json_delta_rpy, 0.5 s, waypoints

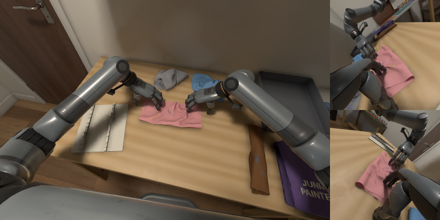R 528 -88 19, 1 3 -100, 5 100 3, 72, tips 17 2 123, 28 91 125, 6 91 124, -17 91 121. L 524 147 23, 0 -4 -100, 3 100 -4, 92, tips 17 8 123, 28 -100 125, 6 -101 124, -17 -101 121. Base. Head 8 55. Camera 121 10 580, 57 8 -82, 14 -99 0

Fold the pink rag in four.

{"right": {"position": {"x": 0.2, "y": 0.0, "z": -3.7}, "thumb": {"thumb_x": -0.1, "thumb_y": 0.1, "thumb_z": 0.0}, "index": {"index_x": 0.1, "index_y": -0.2, "index_z": 0.0}, "middle": {"middle_x": 0.0, "middle_y": 0.6, "middle_z": -0.1}, "ring": {"ring_x": -0.2, "ring_y": 0.0, "ring_z": 0.0}}, "left": {"position": {"x": 0.1, "y": 0.0, "z": -3.5}, "grip": 0.95, "thumb": {"thumb_x": 0.2, "thumb_y": 0.2, "thumb_z": -0.4}, "index": {"index_x": -0.4, "index_y": 0.0, "index_z": 0.0}, "middle": {"middle_x": 0.0, "middle_y": -1.0, "middle_z": -0.1}, "ring": {"ring_x": 0.3, "ring_y": -0.4, "ring_z": 0.0}}}
